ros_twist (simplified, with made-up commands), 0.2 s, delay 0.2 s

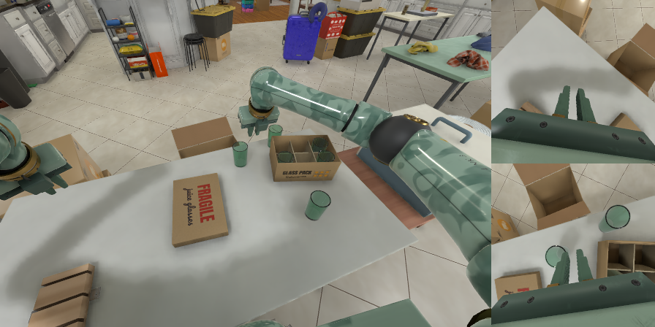R 650 -153 945, 38 3 -92, 7 -100 0, 15. L 504 361 982, 33 23 -91, 57 -82 0, 14. Base. Head -12 47. Camera 156 -17 1342, 66 -14 -74, -21 -98 0

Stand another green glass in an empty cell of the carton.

right_twist: {linear: {x: 0.001, y: 0.014, z: -0.030}, angular: {x: 0.00, y: 0.00, z: 0.00}}
right_gripper: {position: 0.015}
left_twist: {linear: {x: 0.000, y: 0.000, z: 0.000}, angular: {x: 0.00, y: 0.00, z: 0.00}}
left_gripper: {position: 0.014}
cmd_vel: {linear: {x: 0.000, y: 0.000}, angular: {z: 0.00}}
head: {pan: 0.00, tilt: 0.00}
